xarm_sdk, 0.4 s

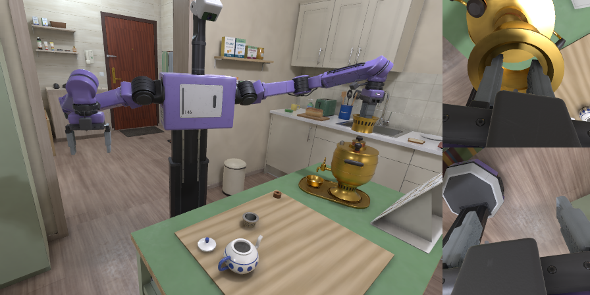R 320 -430 284, 0 0 -100, 0 -100 0, 94. L 429 660 397, 0 -1 -100, 88 -47 0, 33. Base. Camera 1149 -284 578, -88 34 -34, 34 94 6
right.set_servo_cartesian([319.8, -429.8, 283.7, 180.0, 0.0, 0.0])
right.set_gripper_position(850)
left.set_servo_cartesian([428.5, 659.7, 397.2, 179.7, 0.3, 62.1])
left.set_gripper_position(294)
base.move(0.0, 0.0, 0.0)

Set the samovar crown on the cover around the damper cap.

right.set_servo_cartesian([319.9, -430.4, 283.4, 180.0, 0.0, 0.0])
left.set_servo_cartesian([421.1, 672.7, 372.5, 179.8, -0.3, 63.0])
left.set_gripper_position(331)
base.move(0.0, -0.1, 0.0)
